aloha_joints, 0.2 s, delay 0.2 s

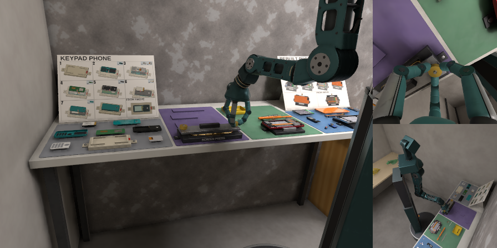R joints 37 -14 102 9 -50 166, 317 -158 853, 1 0 -100, -90 43 0, 22, tips 0 -18 151, 17 10 151, -17 10 151. Torso joints 830. Base. Camera 82 758 1198, 41 -84 -36, -89 -45 3
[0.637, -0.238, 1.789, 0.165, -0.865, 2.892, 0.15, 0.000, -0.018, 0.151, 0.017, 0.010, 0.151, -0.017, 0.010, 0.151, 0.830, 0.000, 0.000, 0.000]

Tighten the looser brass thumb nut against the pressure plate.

[0.633, -0.238, 1.793, 0.156, -0.871, 2.904, 0.19, 0.000, -0.023, 0.151, 0.020, 0.011, 0.151, -0.021, 0.012, 0.152, 0.830, 0.000, 0.000, 0.000]
